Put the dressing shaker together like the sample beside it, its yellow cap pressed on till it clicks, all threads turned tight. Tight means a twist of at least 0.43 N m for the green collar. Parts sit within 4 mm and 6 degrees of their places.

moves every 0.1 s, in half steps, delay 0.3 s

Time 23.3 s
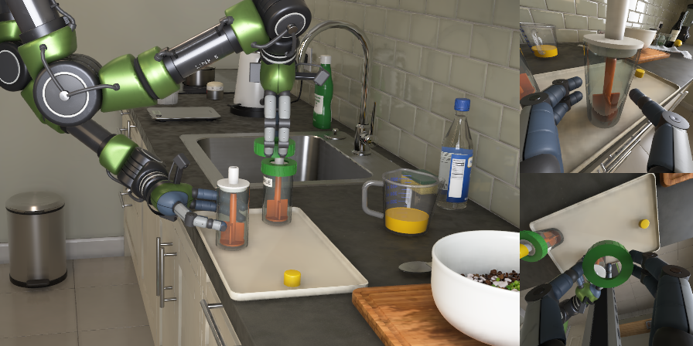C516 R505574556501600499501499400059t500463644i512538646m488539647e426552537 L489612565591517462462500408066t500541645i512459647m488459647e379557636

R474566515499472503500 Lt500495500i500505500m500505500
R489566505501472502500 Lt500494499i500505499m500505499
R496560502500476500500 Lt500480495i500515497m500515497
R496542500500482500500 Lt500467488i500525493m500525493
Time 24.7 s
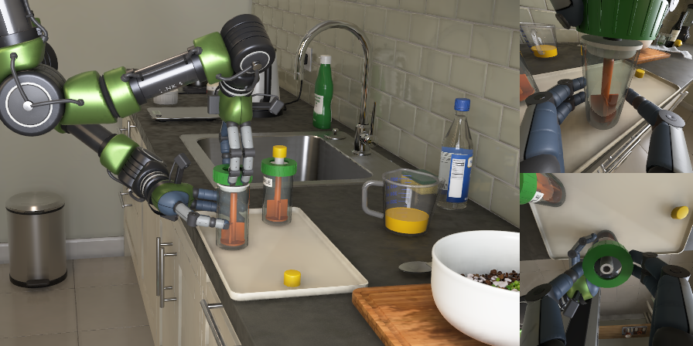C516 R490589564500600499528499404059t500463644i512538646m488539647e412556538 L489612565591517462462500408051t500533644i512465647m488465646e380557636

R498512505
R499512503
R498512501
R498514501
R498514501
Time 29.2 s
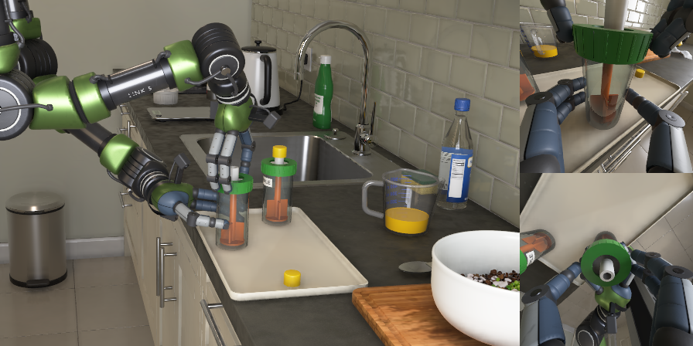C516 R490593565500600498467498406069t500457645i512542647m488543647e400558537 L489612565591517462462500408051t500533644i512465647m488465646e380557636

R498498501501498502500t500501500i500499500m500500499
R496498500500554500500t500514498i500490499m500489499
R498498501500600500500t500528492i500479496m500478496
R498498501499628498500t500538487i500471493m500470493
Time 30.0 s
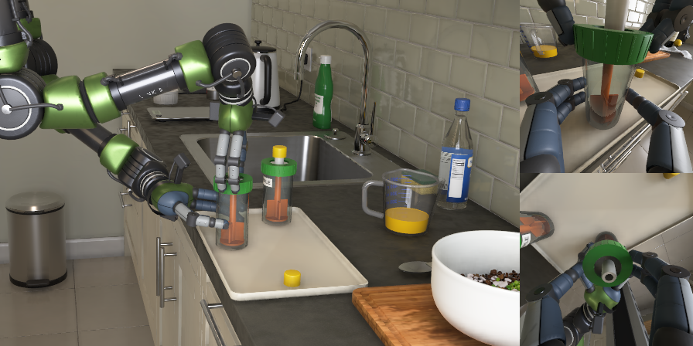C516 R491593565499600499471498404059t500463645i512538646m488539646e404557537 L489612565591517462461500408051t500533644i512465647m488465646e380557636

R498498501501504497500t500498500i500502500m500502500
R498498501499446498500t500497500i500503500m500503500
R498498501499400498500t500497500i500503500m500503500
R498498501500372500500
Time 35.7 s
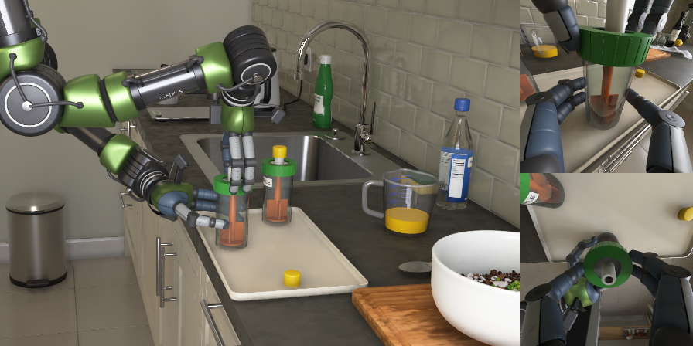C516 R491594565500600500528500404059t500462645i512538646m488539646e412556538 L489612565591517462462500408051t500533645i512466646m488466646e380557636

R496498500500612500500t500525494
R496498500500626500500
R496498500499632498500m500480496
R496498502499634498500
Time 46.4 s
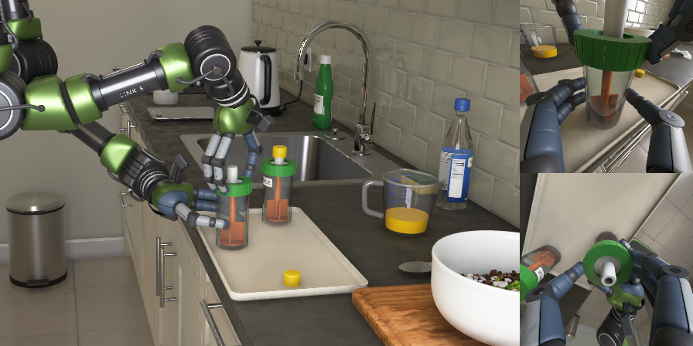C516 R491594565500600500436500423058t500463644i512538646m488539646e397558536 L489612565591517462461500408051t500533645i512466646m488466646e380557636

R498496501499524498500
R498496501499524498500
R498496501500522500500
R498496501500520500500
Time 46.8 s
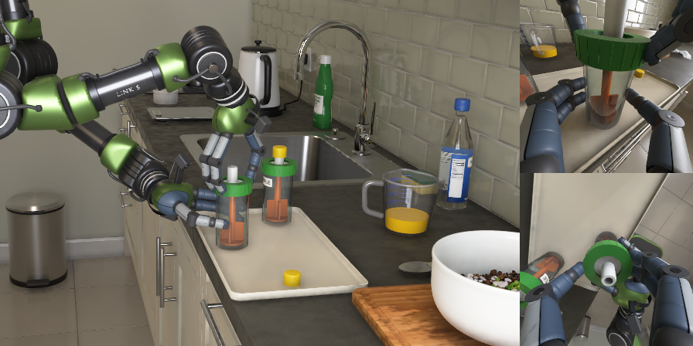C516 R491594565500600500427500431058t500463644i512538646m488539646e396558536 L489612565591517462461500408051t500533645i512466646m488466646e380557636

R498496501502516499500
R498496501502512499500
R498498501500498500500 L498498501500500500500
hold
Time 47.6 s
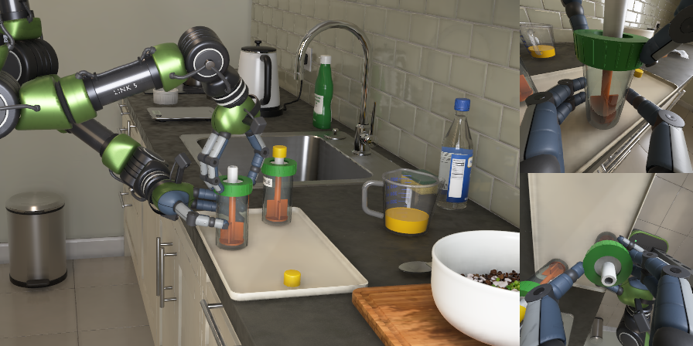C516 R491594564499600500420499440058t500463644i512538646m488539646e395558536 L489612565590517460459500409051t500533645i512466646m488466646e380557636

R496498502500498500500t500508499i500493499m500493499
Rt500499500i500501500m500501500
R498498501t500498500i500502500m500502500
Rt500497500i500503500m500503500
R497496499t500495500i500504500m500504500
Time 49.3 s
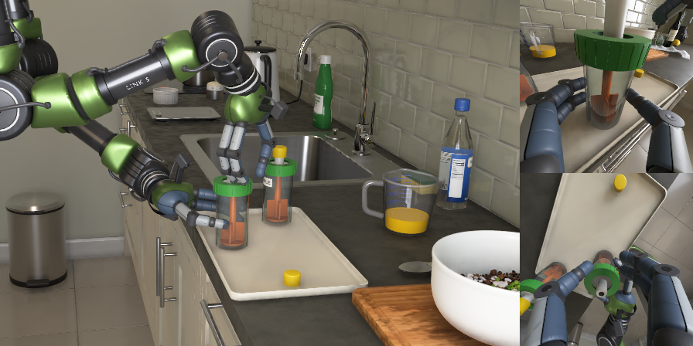C516 R499588552506600496437501422037t500473646i512526646m488527646e402558536 L489612565590517461460500408051t500534645i512466646m488466646e380557636

R549566412492458488500m500503501
R542572426492462488500
R530572448494472492500i500501501
R518566467497480493500
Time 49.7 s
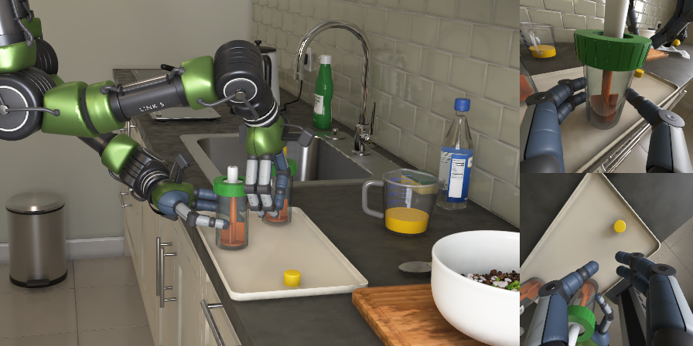C516 R509597535514599495458502409026t500479644i512521645m488522646e409557533 L489612565590517461460500408051t500534645i512466646m488466646e380557636

R508544485
hold
hold
hold
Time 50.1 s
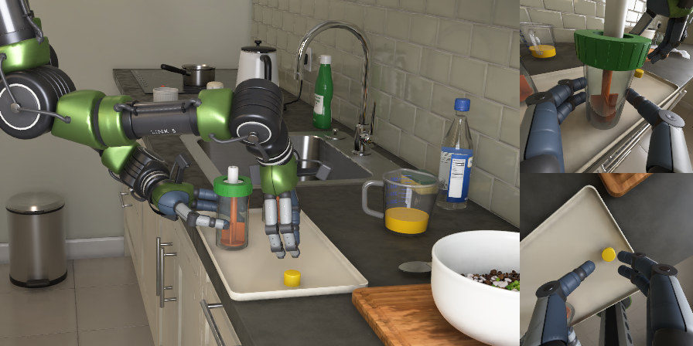C516 R515609525520598495475500403032t500475645i512524647m488524646e415555530 L489612564590517461460500408051t500534645i512466646m488466646e380557636

hold
R499514503498500501500
R499530503
R499540503
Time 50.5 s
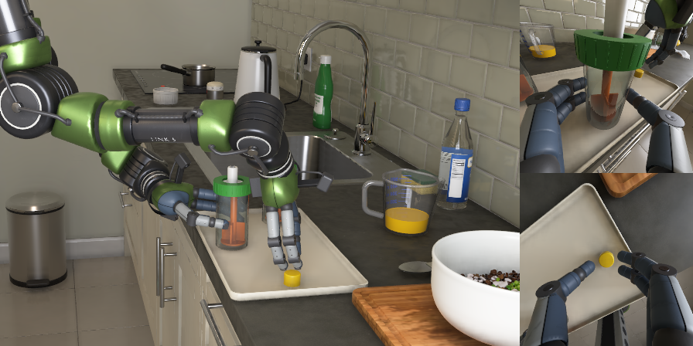C516 R515612525521598496477500403032t500475645i512524647m488524646e415555530 L489612565590517461460500408051t500534645i512466646m488466646e380557636

R499540503t500504500i500495500m500496500
R499528503t500505500m500495500
R498518501500500500500i500494500
Rt500505500i500494500m500495500
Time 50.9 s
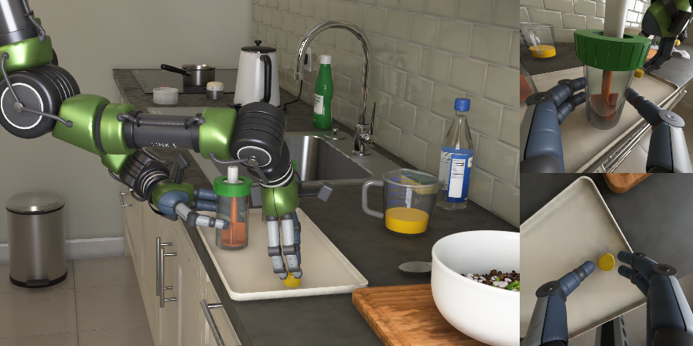C516 R516617525520598495477500403032t500475645i512524647m488524646e416555530 L489612565590517461460500408051t500534645i512466646m488466646e380557636

R496502502t500505500i500494500m500495500
Rt500499500i500499500
Rt500512495i500490496m500491497
Rt500525488i500480491m500482492
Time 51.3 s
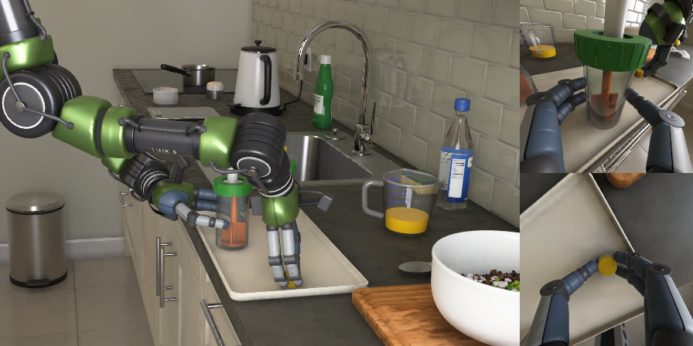C516 R516620525520598495477500403021t500480646i512518647m488519646e417555530 L489612565590517461460500408051t500534645i512466646m488466646e380557636

R497496504t500534480i500473486m500474487
R495474504t500532482
R493446508500498500500t500530483i500473487m500474488
R485416520498496501500t500527486i500474488m500475489
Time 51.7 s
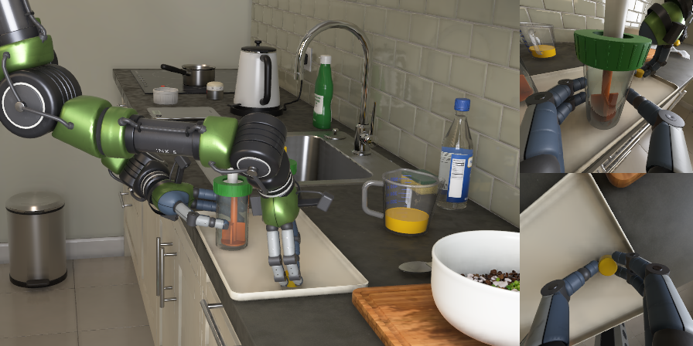C516 R516620525520598495477500403017t500483644i512516646m488517646e417555530 L489612565590517461460500408051t500534645i512466646m488466646e380557636

R477398535498494501500t500522490i500479491m500480492
R464392555496494502500t500521491i500480492m500481492
R455394568496492502500t500524489i500478490m500478491
R448400580495492503500t500527486i500475488m500476489
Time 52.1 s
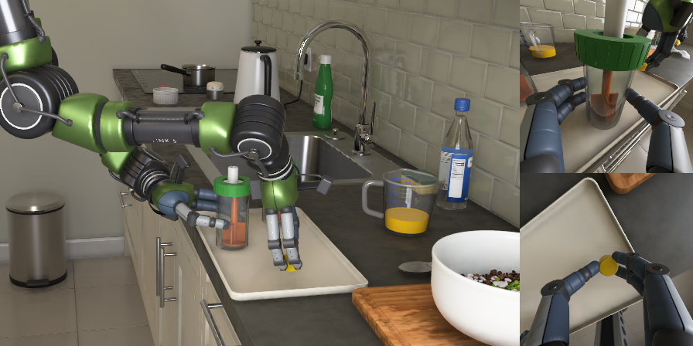C516 R515611526520598495478499402016t500484643i512516646m488517646e415555530 L489612565590517461460500408051t500534645i512466646m488466646e380557636

R442408588495490503500t500530483i500473486m500473487
R440412593496490502500i500473487
R437416595496490502500t500530484
R437420595496490502500t500529484
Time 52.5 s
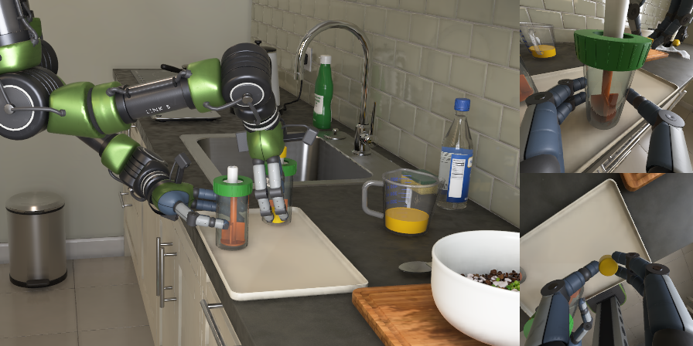C516 R508595537520598493483497402016t500483644i512516646m488517646e410556533 L489612565590517461460500408051t500534645i512466646m488466646e380557636

R438426594495490503500
R440448588495490503500
R446474581496490502500
R458508560496492502500
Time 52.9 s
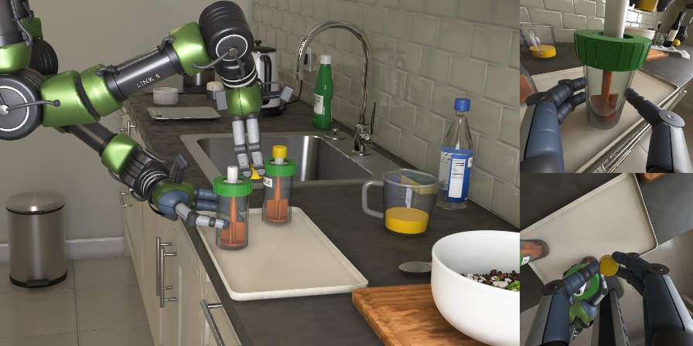C516 R499582552519598492488494401016t500484643i512516646m488517646e405557536 L489612565590517461460500408051t500534645i512466646m488466646e380557636

R473528537t500524488i500477489m500477489
R486530518t500520492i500480492m500481492
hold
R496508502
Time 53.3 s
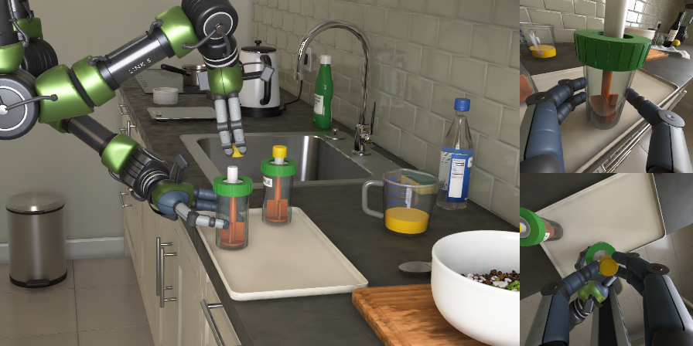C516 R491578564519598490493491401016t500484643i512516646m488517646e402558537 L489612565590517461460500408051t500534645i512466646m488466646e380557636

hold
hold
hold
R498502501501500497500
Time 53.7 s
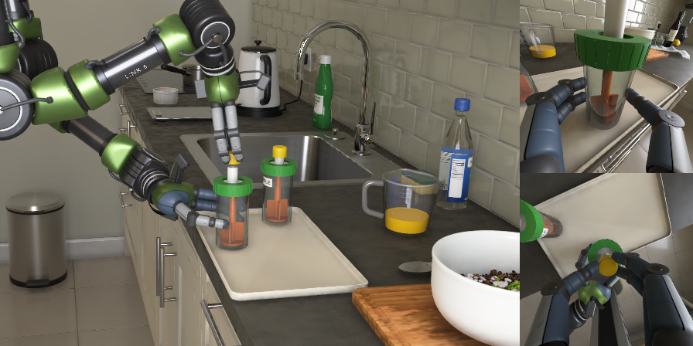C516 R490582565519598490494491401017t500483644i512516646m488517646e400558537 L489612565590517461460500408051t500534645i512466646m488466646e380557636

R500504500
R500508500
R497510499
R497510499
R498510501
R498512501
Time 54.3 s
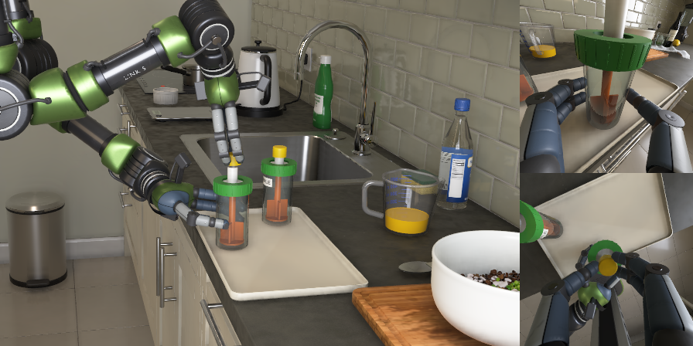C516 R490582565520598490494491401017t500483644i512516646m488517646e399558537 L489612565590517461460500408051t500534645i512466646m488466646e380557636

R498512501
R496512502
R498512501
R498512501
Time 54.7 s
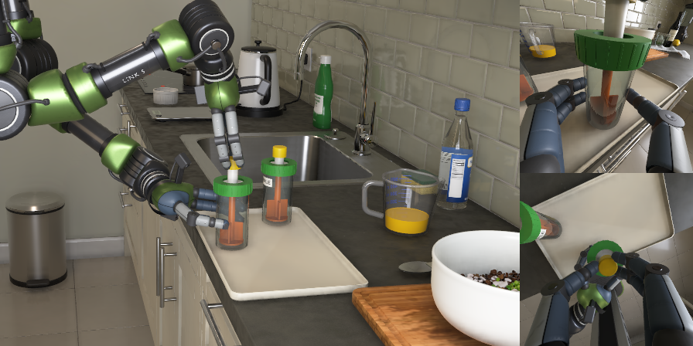C516 R490584565520598490494491401017t500483644i512516646m488517646e399558537 L489612565590517461460500408051t500534645i512466646m488466646e380557636

R498510501
hold
R498498501t500526487i500477489m500477489
Rt500527486i500476488m500476488
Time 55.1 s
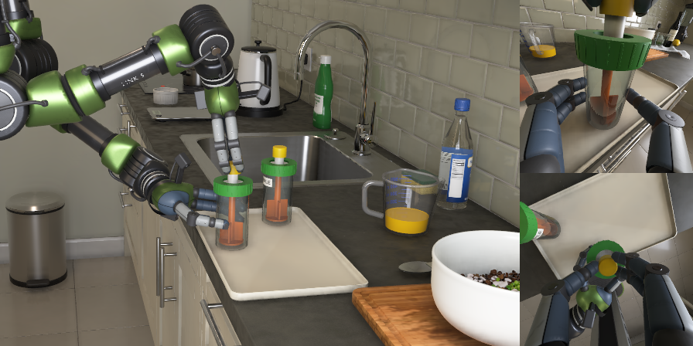C516 R490586565520598490494491401017t500483644i512516646m488517646e398558537 L489612565590517461460500408051t500534645i512466646m488466646e380557636

R498498501
Rm500476489
hold
hold
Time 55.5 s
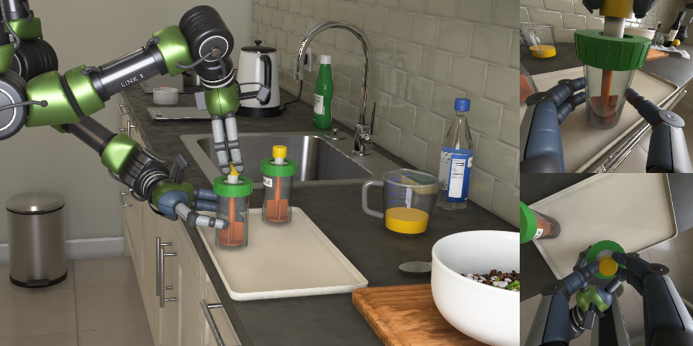C516 R490587565520598490494491401016t500483644i512516646m488517646e398558537 L489612565590517461460500408051t500534645i512466646m488466646e380557636

R497504499t500525488i500477489m500478490
R497510499t500521491i500481491m500481492
R497516499
R498518501t500524489i500478490m500479491
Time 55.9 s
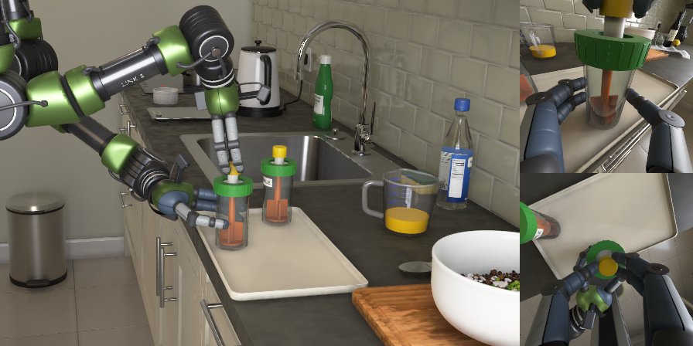C516 R490587565520598490494491401016t500483644i512516646m488517646e398558537 L489612565590517461460500408051t500534645i512466646m488466646e380557636

R497522499t500527487i500475489m500476489
R497524499t500529484i500473487m500474487
R497524499t500531483i500474488m500475489
Rt500530483
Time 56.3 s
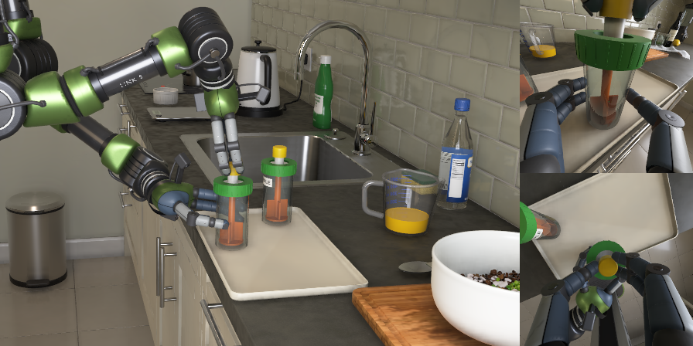C516 R490587565520597490494492401016t500483644i512516646m488517645e398558537 L489612565590517461460500408051t500534645i512466646m488466646e380557636

hold
hold
hold
R499510498
R496500497
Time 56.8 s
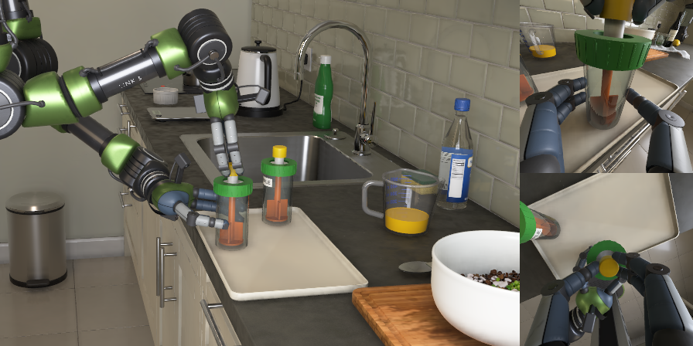C516 R490588565521597490494492401015t500485643i512516646m488518645e397558537 L489612565590517461460500408051t500534645i512466646m488466646e380557636

R499494498
R497490499
R497490499
Rt500527486i500474488m500475490
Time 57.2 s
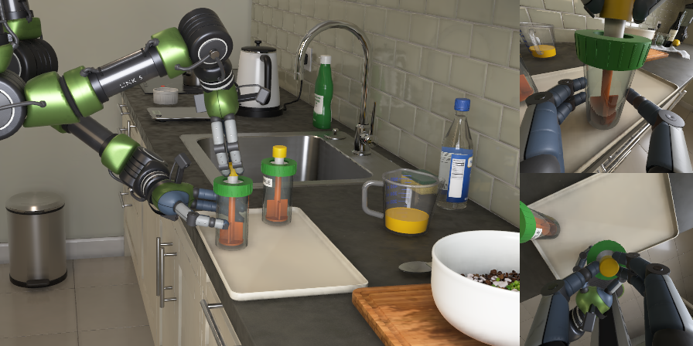C516 R490588565520597490494491401016t500485643i512516646m488518645e398558537 L489612565590517461460500408051t500534645i512466646m488466646e380557636

Rt500522490i500479491m500480492
Rt500525488i500476490m500477491
Rt500528485i500474488m500475490
Rt500530483i500473487m500474489
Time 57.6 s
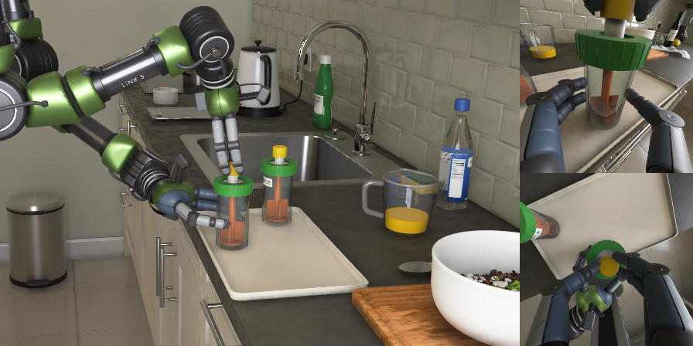C516 R490587565519598490494491401016t500484643i512516646m488518646e398558537 L489612565590517461460500408051t500534645i512466646m488466646e380557636

Rt500524488i500479491m500480492 Lt500473492i500523493m500522494
R498498501499498498500t500508497i500493498m500493498 L496500502t500491499i500508499m500508499
R498500501499496498500t500499500i500501500m500501500 L495500503t500501500i500499500m500499500
Rt500498500i500502500m500502500 Lt500502500i500498500m500498500
R496500500500496500500t500497500i500503500m500503500 Lt500503500i500497500m500497500
Rt500497500i500504500m500504500 Lt500503500i500496500m500496500
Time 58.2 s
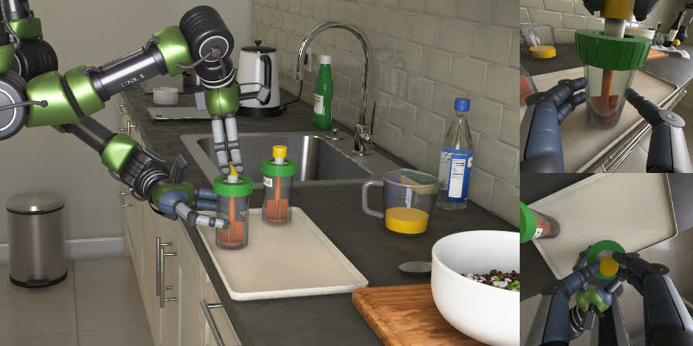C516 R490587565520598490494491401017t500483644i512517647m488518646e398558537 L489612565590517461460500408052t500534645i512466646m488466646e380557636

R497496499t500491501i500510499m500508500 L495498503t500512500i500489500m500489500
R498482501t500491501i500508499 L479494508t500510500i500491500
R498464501t500494501 L461490516m500493500
R491440500502500499500i500502500 L439486525
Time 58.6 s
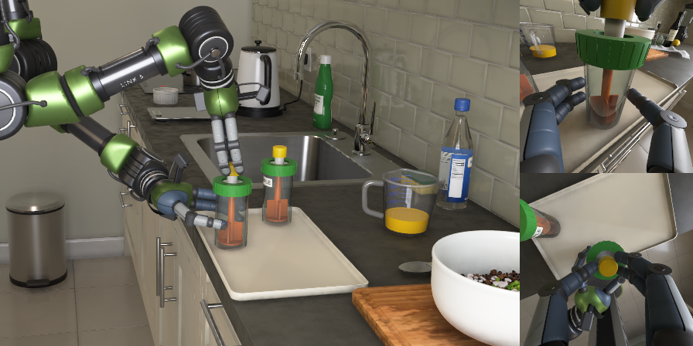C516 R490587565520597490496491400024t500479644i512520647m488521646e398558537 L489612565590517461460500408058t500538645i512462646m488463646e379557636

R483424497504500498500 L422484533
R464424490508500494500 L413484537
R449434487511500490500 L413482537
R446450484513500489500 L422484533
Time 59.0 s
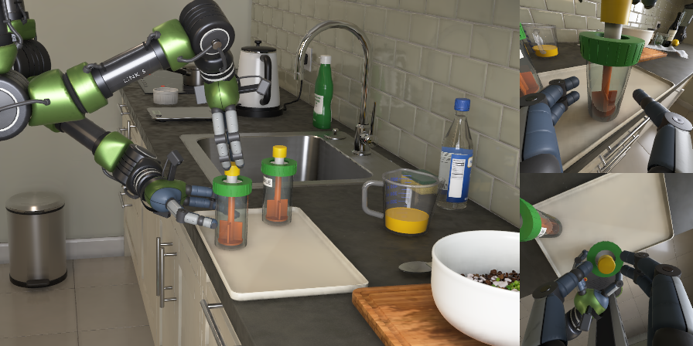C516 R490582565520598491496491400039t500472645i512528646m488528646e399558537 L484611567590518461460500408077t500547645i512454646m488453646e374558639

R453464485512500492500 L437486526
R469478491 L459490517
hold
L491498504
